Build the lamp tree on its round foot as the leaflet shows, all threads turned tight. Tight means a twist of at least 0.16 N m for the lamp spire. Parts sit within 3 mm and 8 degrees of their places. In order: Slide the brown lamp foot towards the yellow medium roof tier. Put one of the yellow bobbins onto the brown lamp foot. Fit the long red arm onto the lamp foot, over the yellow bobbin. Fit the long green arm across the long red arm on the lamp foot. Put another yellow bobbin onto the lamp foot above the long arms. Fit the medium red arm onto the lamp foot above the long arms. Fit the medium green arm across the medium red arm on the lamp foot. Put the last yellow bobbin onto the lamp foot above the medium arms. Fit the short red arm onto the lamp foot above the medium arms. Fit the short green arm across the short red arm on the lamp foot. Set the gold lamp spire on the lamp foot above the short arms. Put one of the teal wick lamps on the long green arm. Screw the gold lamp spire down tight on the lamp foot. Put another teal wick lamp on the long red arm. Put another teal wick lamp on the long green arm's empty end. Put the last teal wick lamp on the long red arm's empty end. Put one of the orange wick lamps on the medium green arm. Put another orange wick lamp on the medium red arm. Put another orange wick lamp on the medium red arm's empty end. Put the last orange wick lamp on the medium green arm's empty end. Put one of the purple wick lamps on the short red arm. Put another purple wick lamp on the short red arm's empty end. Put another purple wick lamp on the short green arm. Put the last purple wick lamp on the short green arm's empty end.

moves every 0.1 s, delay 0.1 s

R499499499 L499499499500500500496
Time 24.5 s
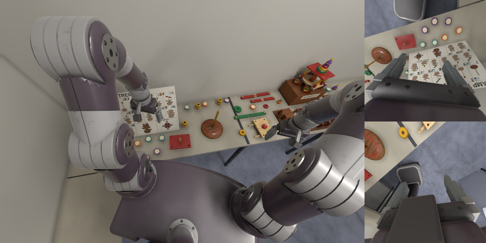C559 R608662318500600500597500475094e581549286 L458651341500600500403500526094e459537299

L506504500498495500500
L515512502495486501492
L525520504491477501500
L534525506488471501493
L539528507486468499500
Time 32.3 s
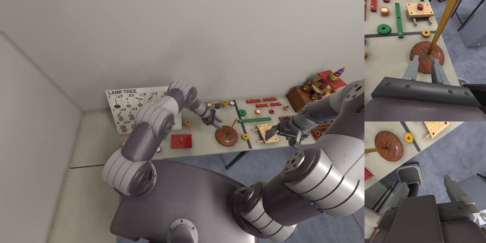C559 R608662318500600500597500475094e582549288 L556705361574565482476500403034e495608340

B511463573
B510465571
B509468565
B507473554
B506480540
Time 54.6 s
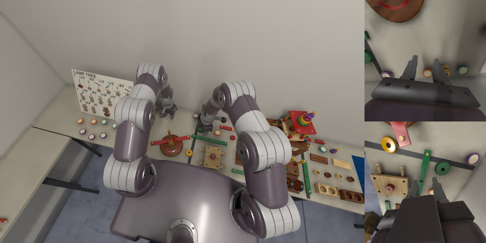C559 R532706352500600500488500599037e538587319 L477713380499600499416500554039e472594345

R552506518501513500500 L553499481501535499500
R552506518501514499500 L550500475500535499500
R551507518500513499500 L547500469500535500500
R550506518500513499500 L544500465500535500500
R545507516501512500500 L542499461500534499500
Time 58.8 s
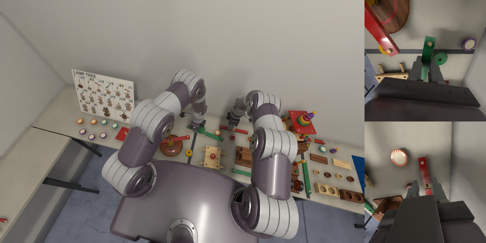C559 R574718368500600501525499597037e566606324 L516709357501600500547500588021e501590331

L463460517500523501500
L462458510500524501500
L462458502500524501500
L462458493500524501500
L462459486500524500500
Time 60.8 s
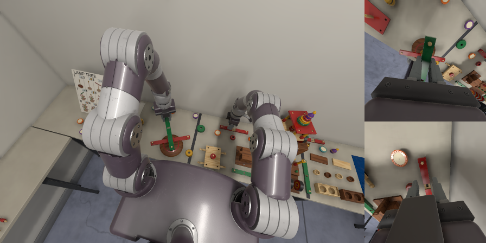C559 R574718368500600501525499597037e566606324 L476670351500600500598500519021e469551318

hold
L500503499500501500500
L500507499
L500510499
L500510499
L500510499
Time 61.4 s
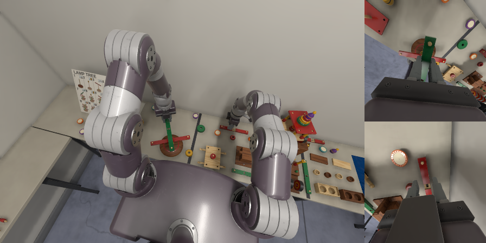C559 R574718368500600501525499597037e566606324 L476674351500600500598500518021e470553320

L500509499
L500506498
hold
hold
L500511499
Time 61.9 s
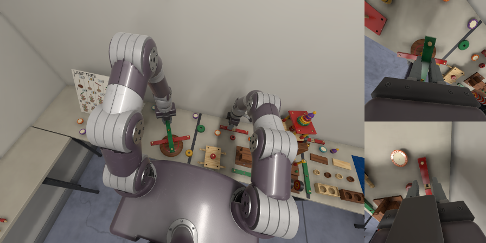C559 R574718368500600501525499597037e566606324 L476677351500600500598500518021e470556322

L500524499
L500533499
L500536499
L500538499
L500537498
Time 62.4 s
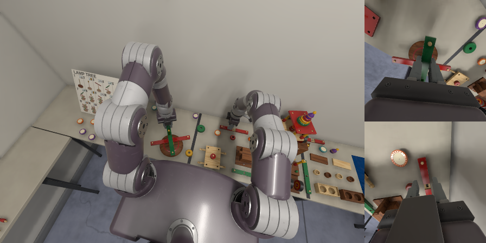C559 R574718368500600501525499597037e566606324 L477692351500600500598500518021e472565329

L499535498
L499530497
L499522497
L500513497
L500505497
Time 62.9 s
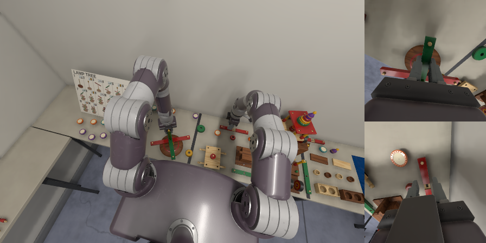C559 R574718367500600501525499597037e566606324 L476708350500600500598500518021e474581336

hold
hold
R500499499 L500500497
L500502497499500500516
hold
hold
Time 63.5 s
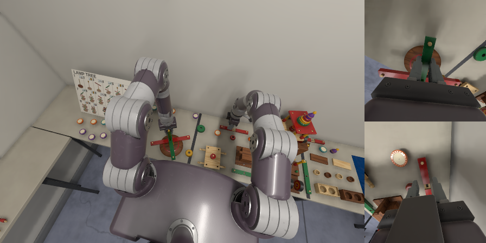C559 R574718367500600501525499597037e566606324 L476709350500600500598500518023e474582337

hold
L499497501
L498489505500499500500
L497481511500496500508
L495483523501490500500
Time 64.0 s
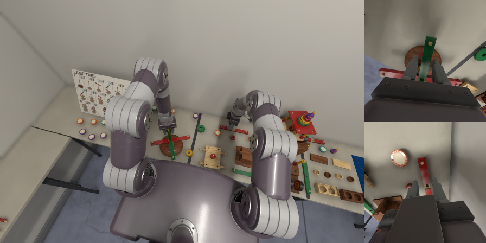C559 R574718368500600501525499597037e566606324 L476707351500600499598500519037e473579336

L492489534501484501514
L490496542501479501500
L489499546504476502500
L489501543507478504500
L490501539509480506503
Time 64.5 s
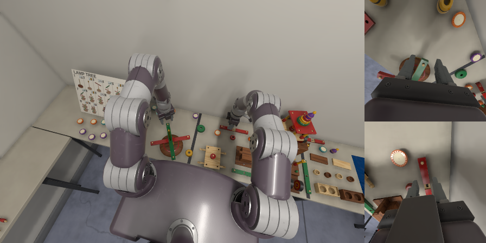C559 R574718368500600501525499597037e566606324 L472703369499600502588500547051e469581340

L490501535511482508500
L490501534512483510500
L490502535512483512500
L489503536513482514500
L489504534512483514500
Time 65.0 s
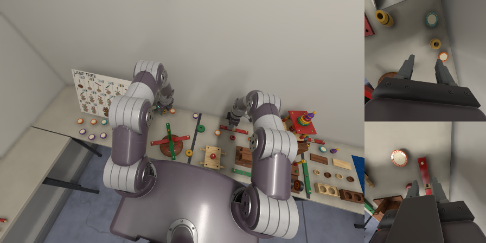C559 R574718368500600501525499597037e566606324 L466704388481597516568501574054e471589342

L490506529511485513500
L494511518507490509500
L498516507503496505500
L499512500
L500504498501500500500
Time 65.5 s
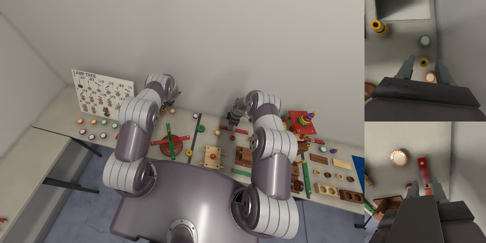C559 R574718367500600501525499597037e566606324 L461710401459588522550501587054e476606343

hold
hold
L500509499
L500520500
L500528499
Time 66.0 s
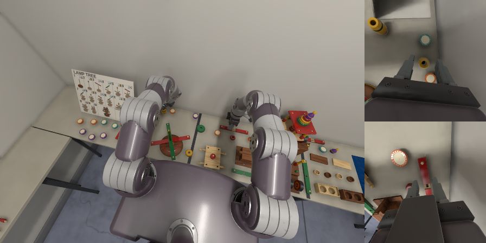C559 R574718368500600501525499597037e566606324 L461712401459588523550500587054e476607343

L500529499
L500526499
L500520498
L500510498
hold
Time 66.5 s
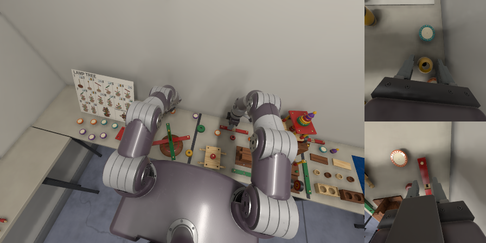C559 R574718367500600501525499597037e566606324 L461727400459588522549501587054e476622343

L500499499
L500499499500500500475
hold
hold
hold
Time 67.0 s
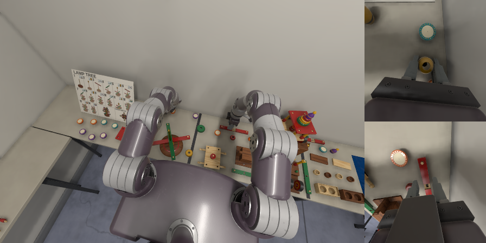C559 R574718367500600501525499597037e566606324 L461727401459588523550501587035e476622343

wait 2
L500486499501500500490
L500472498
L502461491500498500500
L504458481499496500500
L507459470499493500500
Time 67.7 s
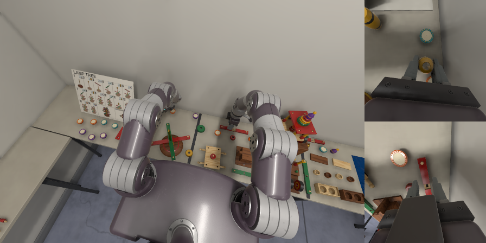C559 R574718367500600501525499597037e566606324 L462718399459588523549500587035e476612343

L509463461499491500500
L509465457499490501500
L509465456499490501500
L509465456499489500500
L509465455499489500500
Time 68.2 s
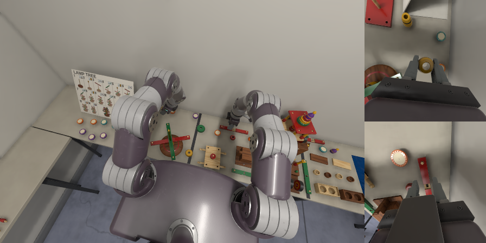C559 R574718368500600501525499597037e566606324 L466699382456588518536499593035e480589335

L509466456499489500500
L510466456499489500500
L510466455498490500500
L509465455498490500500
L509465456499489500500
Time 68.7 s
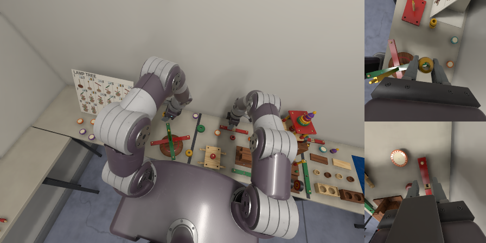C559 R574718368500600501525499597037e566606324 L472681360454588510519499598035e483570321

L509466457499489500500
L509470460499490500500
L507477466499492500500
L504493478499495500500
L502508489499497500500
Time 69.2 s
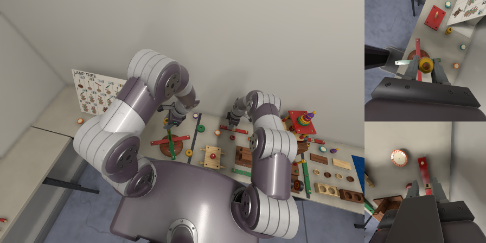C559 R574718368500600501525499597037e566606324 L477665340454589502502499600035e483556307

L501510496
hold
L500500499500500500500
L499499498
R499501499 L499500498
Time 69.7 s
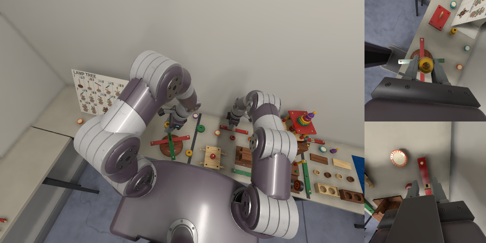C559 R574718368500600501525499597037e566606324 L477668337453588500500500600035e484557307

R500511499 L500504499
R500521499 L500508500
R500524499 L500511500
R500521500500500500476 L499512499
R500512500 L499513498
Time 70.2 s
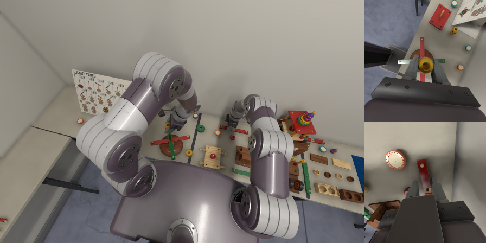C559 R574725368500600501525499597037e566613324 L477671337453588500500500600035e485559309

L500515498
L500524499
L500533500
L499539500
L499540499
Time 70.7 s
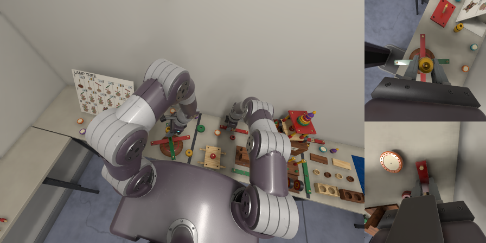C559 R574728368500600501525499597021e566616325 L478683337453588499500501600035e489568314

L500539499
L500536499
L500527499
L500516499
L500507499
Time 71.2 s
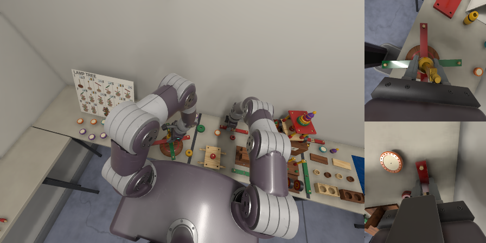C559 R574728368500600500525500597021e566616324 L477702337453588499500501600035e493584320

hold
hold
hold
L499499499500500500518
hold
hold
